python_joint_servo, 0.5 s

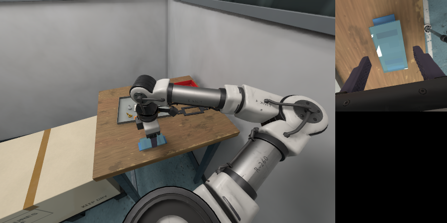R joints 55 103 -74 137 -70 91 -28, 537 89 57, 1 0 -100, -92 -39 0, 72. Torso joints 573. Base. Head 4 45. Camera 251 6 487, 70 5 -71, 7 -100 0
arm.servo_j([0.956, 1.798, -1.296, 2.400, -1.223, 1.585, -0.491])
arm.gripper.move(0.072)
torso.move(0.573)
base.move(0.000, 0.000, 0.000)
head.move(0.070, 0.786)

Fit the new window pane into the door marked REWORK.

arm.servo_j([0.948, 1.775, -1.362, 2.417, -1.285, 1.553, -0.480])
arm.gripper.move(0.069)
